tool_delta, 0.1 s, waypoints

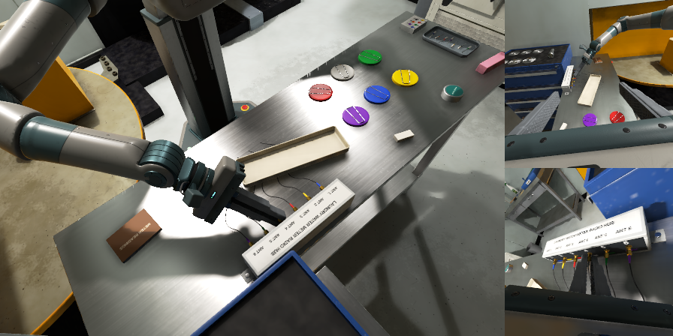R -4 565 235, 79 58 -20, -60 66 -46, 8. L 299 307 614, -72 38 -58, -64 -5 77, 128. Camera 600, -8 84 54, 100 10 0

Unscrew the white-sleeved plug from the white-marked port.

R498499502433501443492 L500501499500500500500
